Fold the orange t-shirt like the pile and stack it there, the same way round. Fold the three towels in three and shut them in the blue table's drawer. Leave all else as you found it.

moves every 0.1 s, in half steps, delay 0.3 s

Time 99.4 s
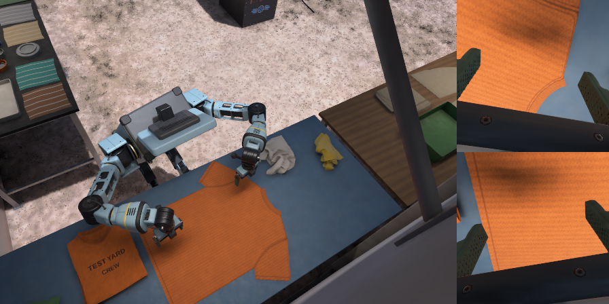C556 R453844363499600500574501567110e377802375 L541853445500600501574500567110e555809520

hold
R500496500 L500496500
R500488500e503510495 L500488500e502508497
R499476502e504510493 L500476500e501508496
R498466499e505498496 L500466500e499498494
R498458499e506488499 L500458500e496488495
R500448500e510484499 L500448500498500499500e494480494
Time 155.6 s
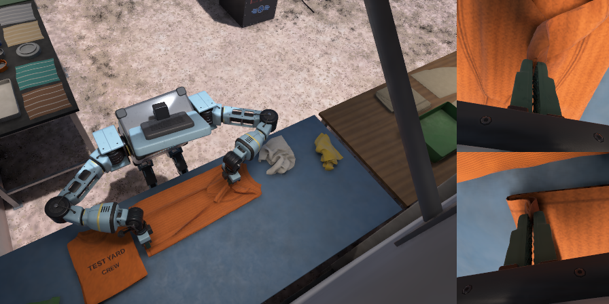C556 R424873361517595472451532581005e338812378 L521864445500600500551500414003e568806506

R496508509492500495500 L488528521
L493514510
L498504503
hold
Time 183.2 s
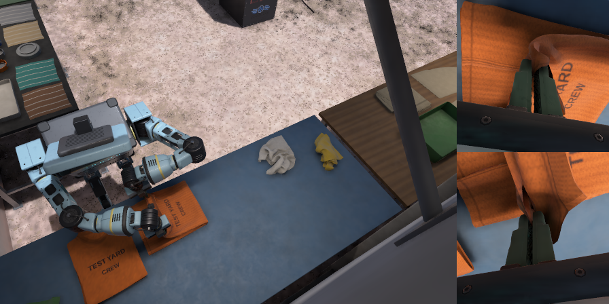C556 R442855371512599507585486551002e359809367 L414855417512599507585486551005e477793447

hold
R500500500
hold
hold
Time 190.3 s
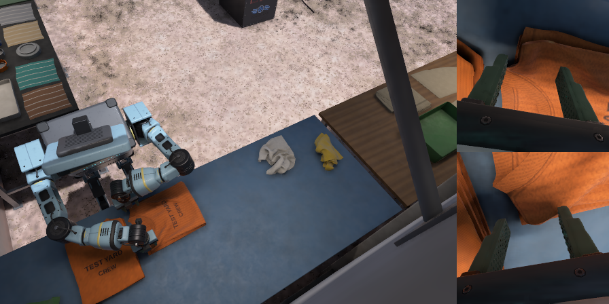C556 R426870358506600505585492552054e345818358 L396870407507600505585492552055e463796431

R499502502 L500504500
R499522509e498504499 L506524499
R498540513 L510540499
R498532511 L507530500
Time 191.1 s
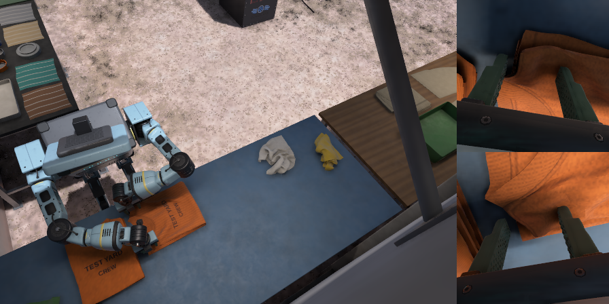C556 R426877360507600504585492552054e345821357 L397877407507600504585492552055e463800431

R501532498 L500532500e494512494
R500524500 L498522499
R500508500
L500506500
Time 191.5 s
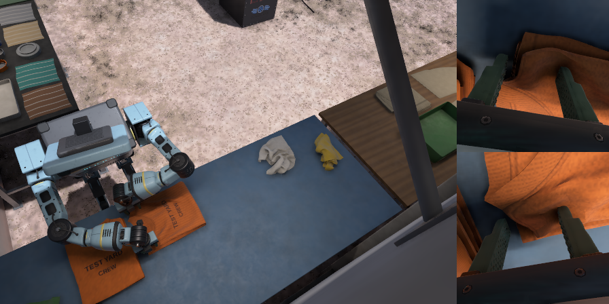C556 R426880359507600504585492552055e345821357 L397880407507600504585492552055e463801431

hold
R499508502499500502497 L501506498499500502497
L503506499500500500500
R502508501502500501500 L502506501502500501497
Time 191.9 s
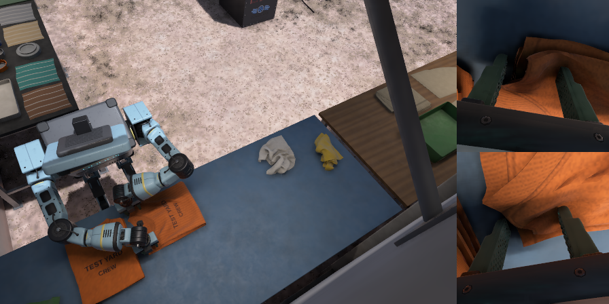C556 R426881359508600504585491552054e345822358 L397881407508600504585491552055e462802430

R502508501503500499497 L502506501502500501500
L502506501501500498497
R500508500500500500497 L503506502
R502508501501500498500 L504504501500500500497
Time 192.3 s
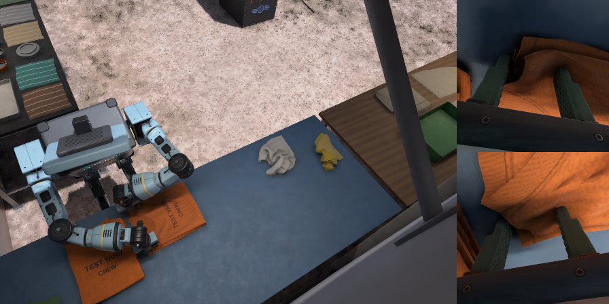C556 R426881360508600505585490552049e345823358 L398881407508600505585490552050e462802430

R502506501501502498497 L504504501501500498500
R502506501 L502506501501500498497
R502506501503500499497 L503506502501500498500
R503506502 L503504502503500499497
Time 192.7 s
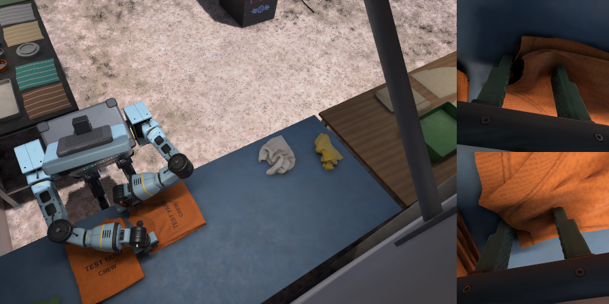C556 R427881360511599506585488552043e344823357 L398881407510599506585488552044e462801430

R503506502501500498497 L503504502503500499500
L503506502501500498497
R502506501501500498497
R503506502 L503504502501500498497
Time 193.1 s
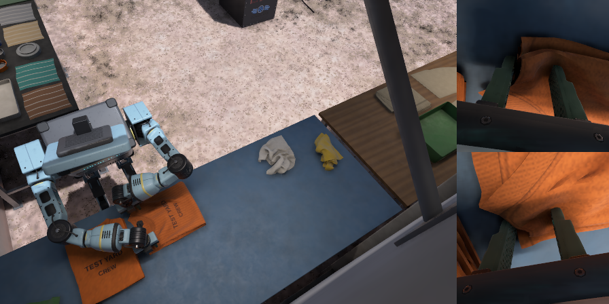C556 R427881360512599507585486552038e344824357 L399881408512599507585486552039e461801429

R503508502503500499497
R502508504 L503506502500500500497
R502506504500500500497
R503506502499500502500 L503506502502500501497
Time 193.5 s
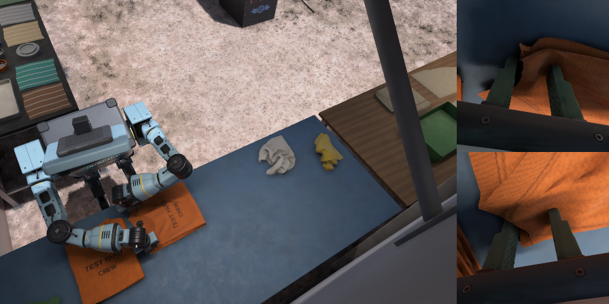C556 R428881361514599508584484552033e343824357 L399881408514599508584484552033e461801429

R503508502499500502497 L505506503
R503508502 L503506502499500502497
R503508502500500500497 L503506502
R505508503 L503506502500500500497
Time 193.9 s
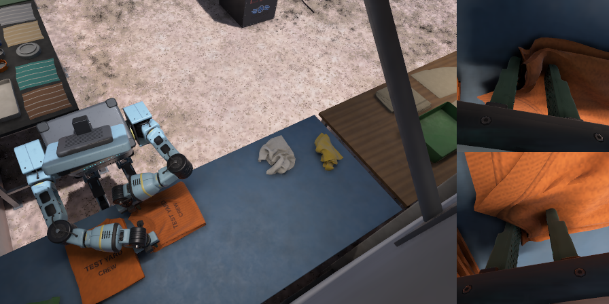C556 R429881361514599508584484551028e344824357 L400881408514599508584484551028e461801429

R503508502501500503497 L505506503
R503508502 L503506502502500501497
R503508502500500500497 L505506503
R502508504500500500500 L505506503501500503497
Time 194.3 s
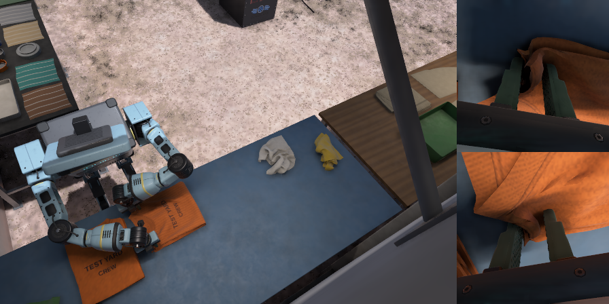C556 R429881361514599508584484552023e344824358 L401881409514599508584484552023e462801430

R501508503500500500497
L502508501500500500497
R502510501501500503500
hold
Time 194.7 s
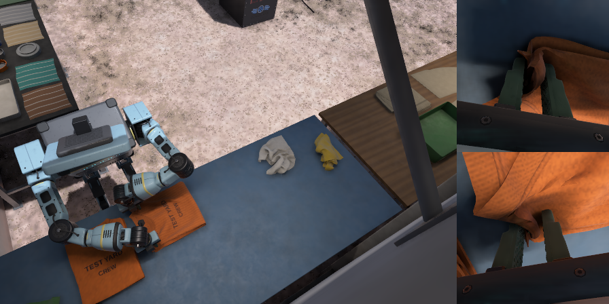C556 R430880362514599508584484552020e345824358 L401881409513599508584484552019e462801430

hold
hold
hold
R502508501500500500490 L502506501502500501491
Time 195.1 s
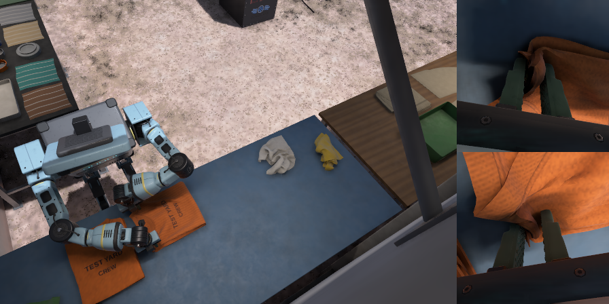C556 R430880362513599508584484551019e345824358 L401881409514599508584484552017e462801430

R502508501500500500490 L502506501502500501491
R500510500500500500491 L502508501500500500495
R500512500502500501494 L504510501500500500495
R501512503501500503495 L504508501502500501495
R501512503
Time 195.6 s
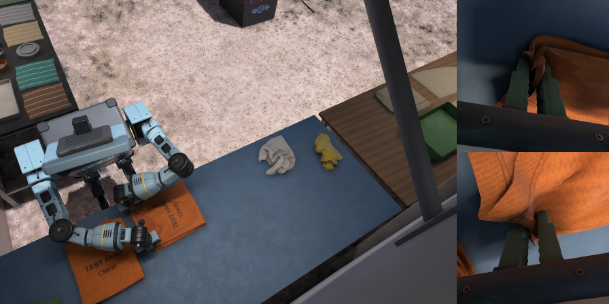C556 R430880362514599508584484552010e345824358 L401880409514599508584484551010e462800430

L502510501
hold
hold
hold
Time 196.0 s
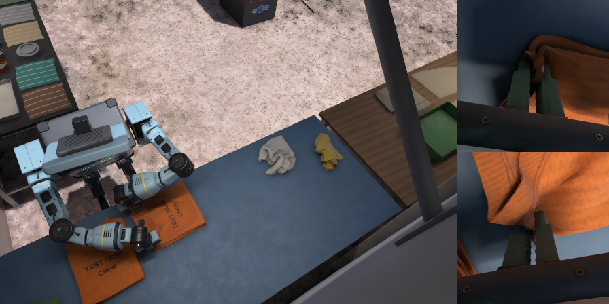C556 R430880362513599508584484552007e345824358 L401880409514599508584484551008e462800430

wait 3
R502500501 L503498502
R503486502 L503486502
R507468504 L505470503
R508454505 L505454503
R508446505e505486503 L507446504e509462515
R509448508e508468503 L508448505
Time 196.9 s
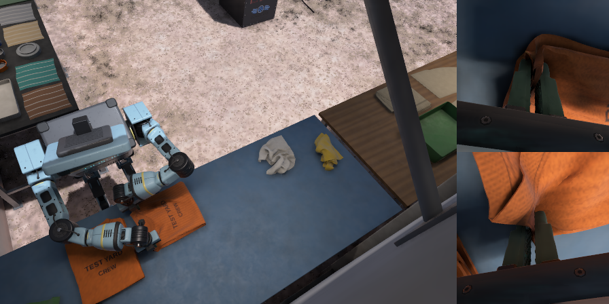C556 R430879362513599508584485552007e346823358 L402879409514599509584484551006e463800431

R510458507e508462503 L508460505
R508470503 L507472504
R503488502 L505486503500500500500
R502496501501500498500
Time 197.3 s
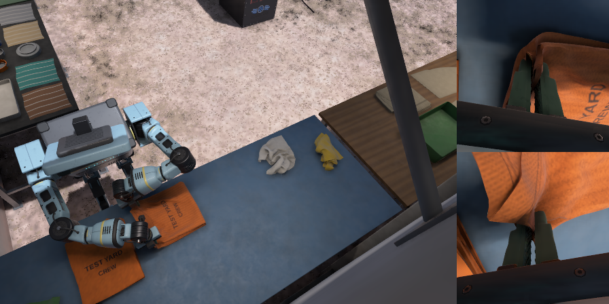C556 R432868363513599508584485552006e347818359 L403868410513599508584484551006e465792434

hold
hold
hold
hold
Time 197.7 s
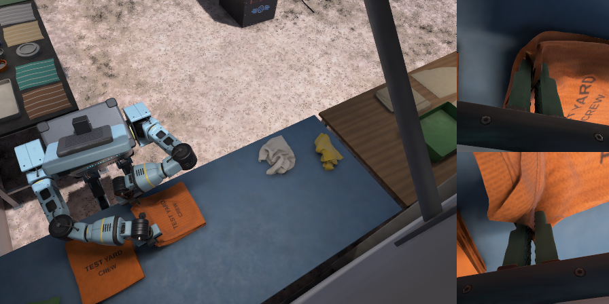C556 R433864364513599508584485552007e348815359 L404864411513599508584484551006e466790436

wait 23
R503488502 L503488502
R507474504 L507474504
R512458508 L510458507
R514448507 L516450508
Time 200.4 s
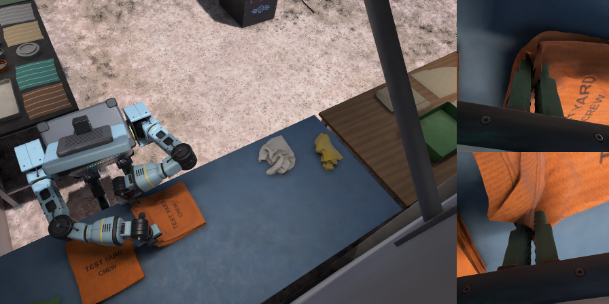C556 R433864364513599508584484551006e348815359 L404864411513599508584484551006e466790436

R518446509 L517446511
R520446513 L518446512
R522446514 L522446514
R522446514 L524448514
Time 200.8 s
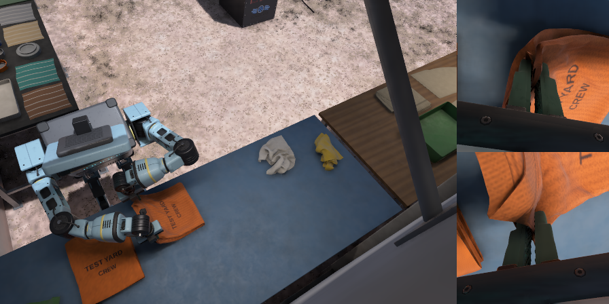C556 R436853366513599508584484551006e352809362 L407853413513599508584485552006e469785441

R524450514 L526450515
R526454515 L524452514e515476536
R522462514 L520462513e511478531
R515472510 L515474510
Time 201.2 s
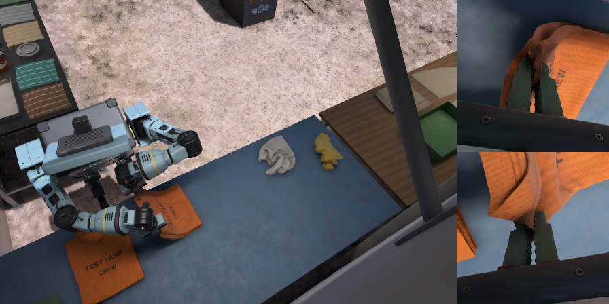C556 R440843368513599508584484551006e356804365 L412843415513599508584485551006e472781447

R508486503 L508486505
hold
R500500500
hold
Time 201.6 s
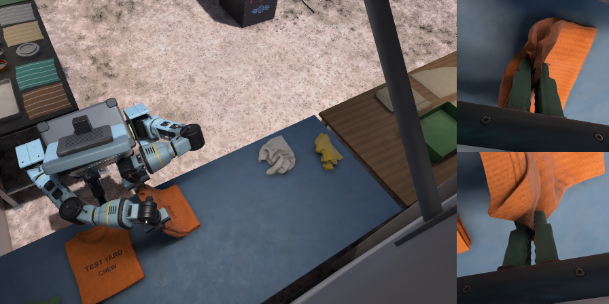C556 R444836371513599508584485551006e362799372 L416836418513599508584485551006e474777454

R500498500
R501490498e499486502 L500492500e499490502
R500474500e498470506 L500476500498500499500e497474505
R500456500498500499500e499456509 L500460500e496458507
R499446502e500450512 L500448500e495450508
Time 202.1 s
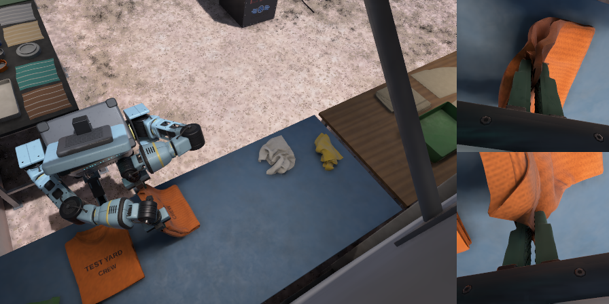C556 R444835371513599508584485551006e362799372 L416835418513599508584484551006e474777454

R500440500e502444516 L500442500e493444510
R500446500e501446517 L500446500e492446512
R500460500e500454514 L499458502e493454510
R500468500e501464513 L499468502e494462506
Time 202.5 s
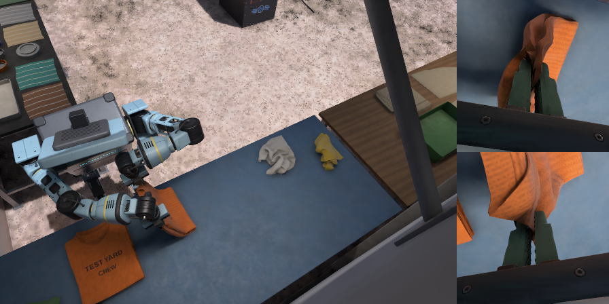C556 R444825371514599507584485552007e362790374 L416825418514599507584484552006e473769456

R500470500e502466516 L500468500e494462506
R502480501e501466517 L501476498e494462506
R501498498e501482513 L501494498e495480504
R501508498502500501500 L500504500
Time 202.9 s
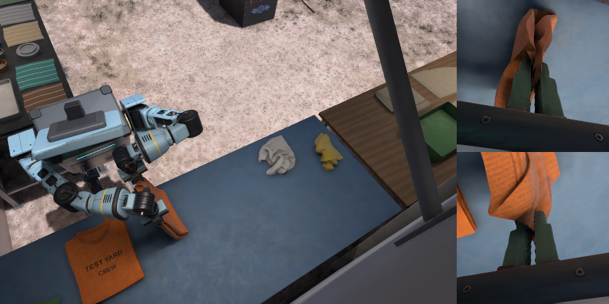C556 R444816371514599507584485552007e362779378 L416816418514599508584484552006e472758458

L500504500502500501500
hold
hold
hold
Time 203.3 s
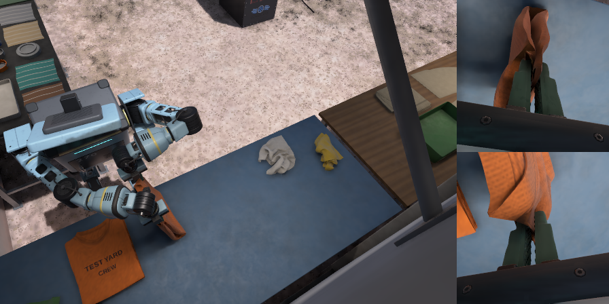C556 R445816371513599508584485552007e363776381 L416815418513599508584484551006e471754458

hold
L500498500
hold
hold
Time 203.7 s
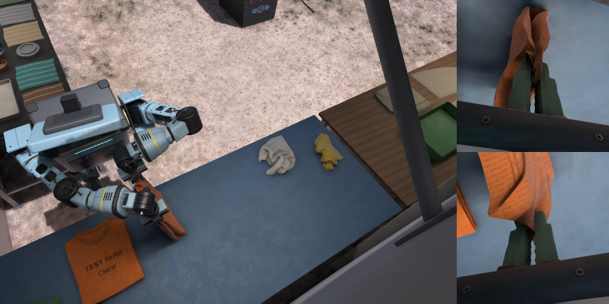C556 R445815371513599508584485552007e363775381 L416815418513599508584485551006e471754458

hold
hold
R500496500 L497488501
R500494500 L496478499
R499494502 L496482499
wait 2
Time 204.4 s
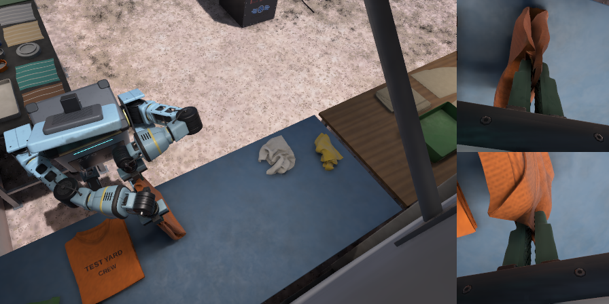C556 R445815371513599508584485551007e363775381 L416814418513599508584485551006e471753458

hold
B500499500
B502495500
L500498500 B503489500
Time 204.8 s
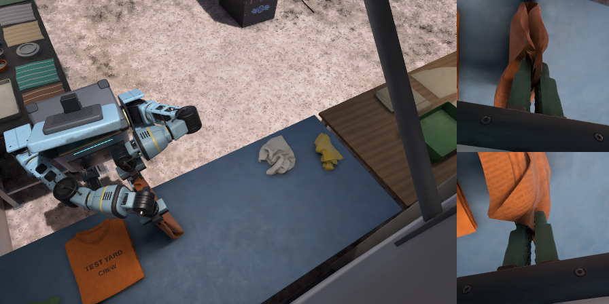C556 R445814371513599508584485551007e363775381 L415812418513599508584485551006e471752458

B505482500
B507477500
B509472501
B509469501
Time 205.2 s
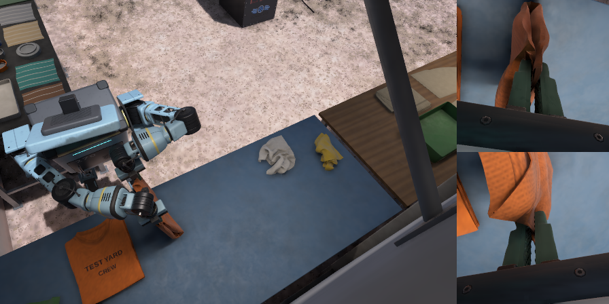C556 R443814369513599508584485552007e361775379 L413812416513599508584485551006e469752457

B510467500
B510465500
B510465501
B510466501
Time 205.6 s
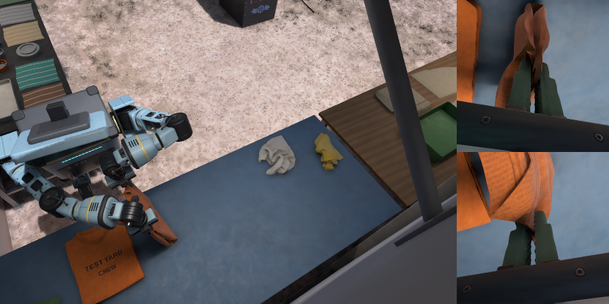C556 R434814359513599508584485552007e353775370 L405812406513599508584485552006e461752448

B510468500
B509472500
B507476500
B506481500
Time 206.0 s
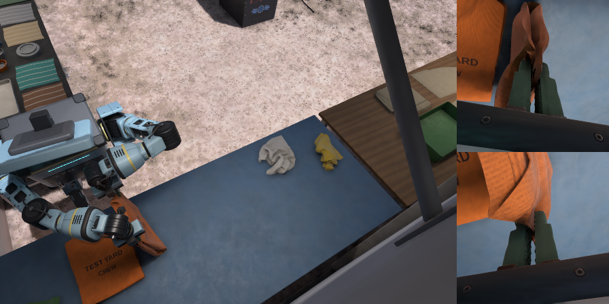C556 R423814347513599508584485552007e343775358 L394812394513599508584484552006e451752437

B504486501
B502492501
hold
hold
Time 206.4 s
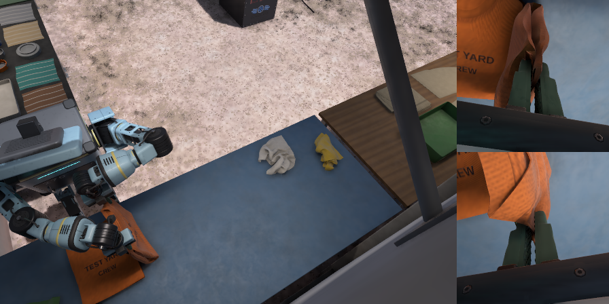C556 R416814339513599508584484552007e335775350 L387812386513599508584484552006e443752428

hold
L500500500
hold
hold
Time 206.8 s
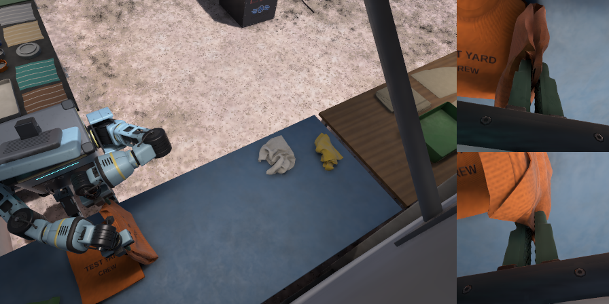C556 R416814339513599508584485552007e334775348 L387812386513599508584485552006e442752427

hold
hold
R500500500
hold
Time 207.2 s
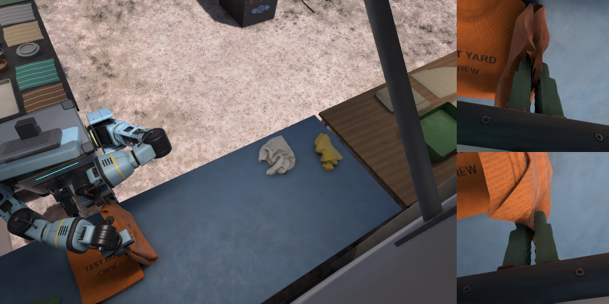C556 R416814339513599508584485552007e334775348 L386812386513599508584485552006e442752427

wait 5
R500498500
R497488498500502500500 L500492500500502500500
R492476495500506500500 L500482500500506500500
R486464488500510500500 L502472501500510500500
R481456485501512498500 L502466501500512500500
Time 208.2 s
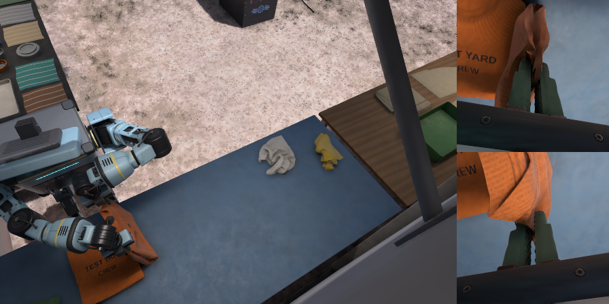C556 R416814339513599508584485552007e334775348 L386812386513599508584485552006e442752427

R478452483501516498500 L502460501501516498500
R474454481500518500500 L503458499501518498500
R473454480500520500500 L507458497500520500500
R473456480500520500500 L512458493500520500500
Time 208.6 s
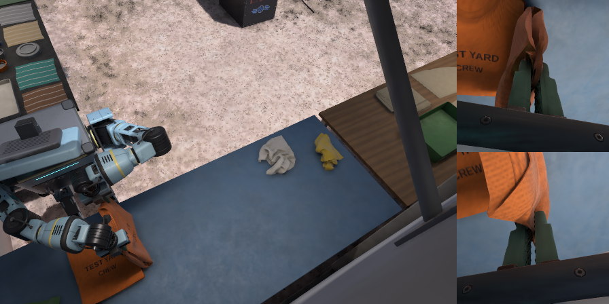C556 R413807337514599507587484546007e332772346 L387806386513599507587485546006e442751428

R469462477500522500500 L514462490500522500500
R466468475500524500500 L515468488501524498500
R465478472500526500500 L514478485501526498500
R466486475502526501500e468490476 L514486483500526500500
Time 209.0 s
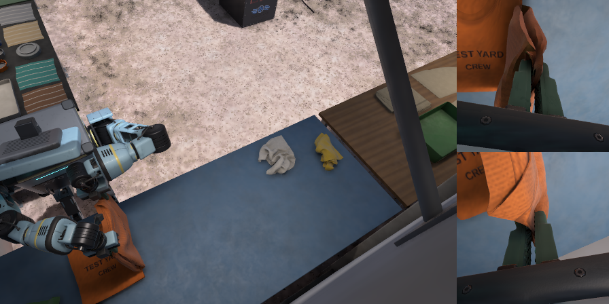C556 R408797332515599505593484533006e327767342 L388797385514599505593485533006e441749430

R466492475502528501500e464492474 L516492479500526500500e503502502
R464494474500528500500 L517492478498528499500e502502501
R464494474500526500500 L518492476498528499500e499496504
R464494474500526500500 L519496474501526498500e498490506
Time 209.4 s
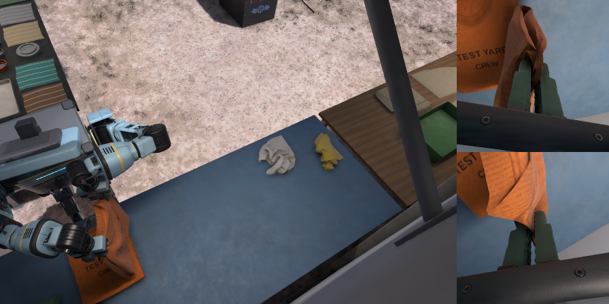C556 R399792326516599502598484513006e318764336 L392792381515599502598485513006e442749430

R466494475500528500500 L519496472501526498500e499494502
R465498477500528500500 L517496470500528500500e502506497
R468502476502526501500 L520500470500528500500e505512496
R469498477502526501500 L521498468500526500500
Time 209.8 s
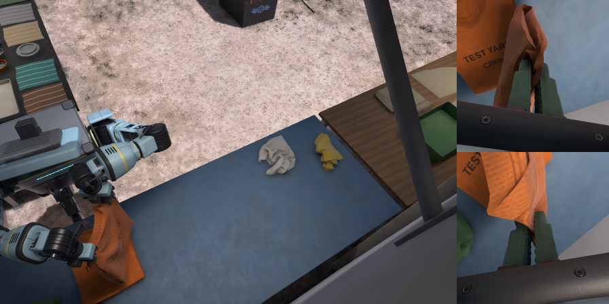C556 R393791321516599499599484495006e312764332 L396791377516599499599484495006e442748431

R470496480500528500500 L519498467498526499500
R470500480500528500500 L519500464500526500500
R472500481500526500500 L520500463500528500500
R472500481500526500500 L520500458500528500500
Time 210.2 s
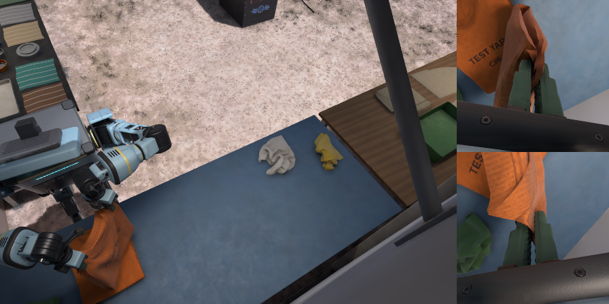C556 R386790316515599496596484475006e306764328 L400790370515599496596485475006e442750430

R473500482499528502500 L519500457498526499500
R473500482501528503500 L520498456498526499500
R477498485500526500500 L520498456500528500500
R477500485500526500500 L519500453500528500500
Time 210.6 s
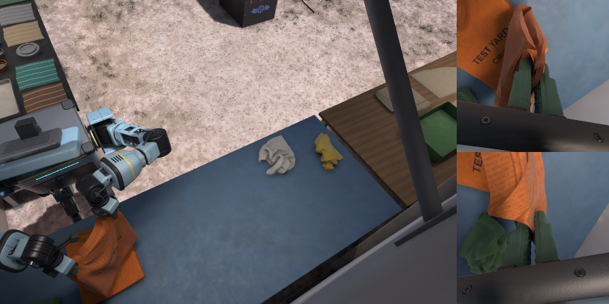C556 R379790312515599493589484457006e300765325 L404791362513599494588485456006e442753426

R478500486500528500500 L519500453498526499500e487502480
R481500485500528500500 L519500453499526497500
R484500485500526500500 L520500451499526497500
R485502486500526500500e487494498 L520502448500528500500
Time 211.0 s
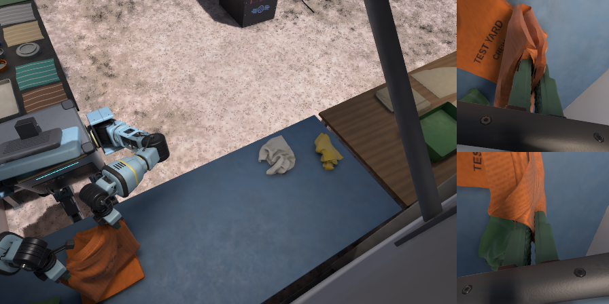C556 R374790308512599490578484440006e296765323 L409790352512599491578485439006e440755422

R487504487500526500500 L520504448500526500500
R489504488500524500500 L517504452498524499500
R492502490500520500500 L513502458498520499500
R494502494500516500500 L510502471500514500500e484498485
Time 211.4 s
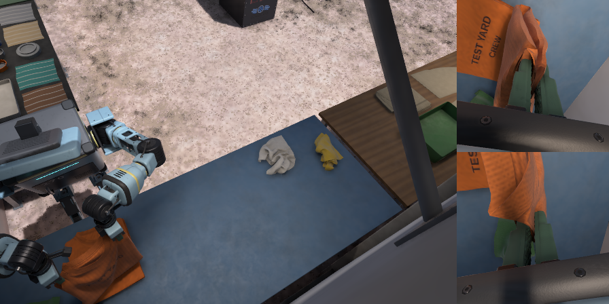C556 R370791305510599488564484425006e293764323 L413791341510599489564485425006e437757416

L505502484500508500500
hold
hold
R500500500
